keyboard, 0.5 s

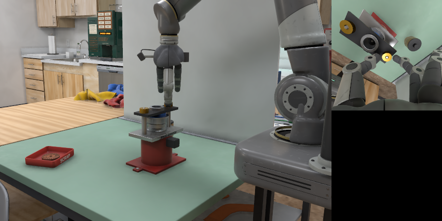R 11 204 1109, 0 100 0, 3 0 100, 33, tips 0 -29 176, 30 121 160, 0 27 178, -30 125 157. Camera 415, 0 22 98, 100 -1 0

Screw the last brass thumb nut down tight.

> f6 q53 index 0 -1 1
